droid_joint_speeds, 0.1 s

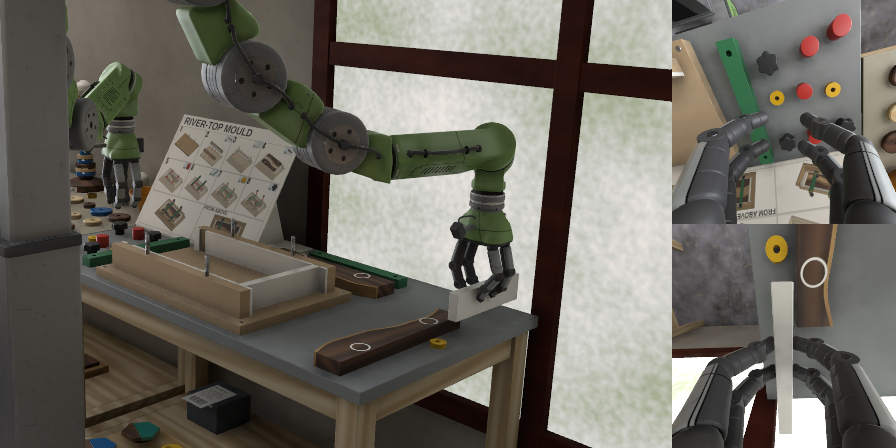R joints 21 27 16 49 144 112 33, 575 -384 850, 1 0 -100, 1 100 0, 11, tips 19 -14 145, 18 14 146, -18 14 146, -18 -14 145. L joints 38 -18 53 70 131 133 -12, 380 429 893, 0 -1 -100, 26 97 -1, 34, tips 18 25 146, 18 -25 147, -18 -25 147, -18 25 147. Torso joints 790. Base. Camera -701 -1202 1333, 71 66 -24, 68 -73 4

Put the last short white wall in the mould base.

[-0.27, -0.63, 0.58, 0.56, -0.46, 0.80, -0.19, 1.00, 0.000, 0.000, 0.000, 0.000, 0.000, 0.000, 0.000, 0.000, 0.000, 0.000, 0.000, 0.000, 0.00, 0.01, 0.00, 0.00, 0.00, 0.00, 0.00, 0.73, 0.000, 0.000, 0.000, 0.000, 0.000, 0.000, 0.000, 0.000, 0.000, 0.000, 0.000, 0.000, 0.000, 0.000, 0.000, 0.00]
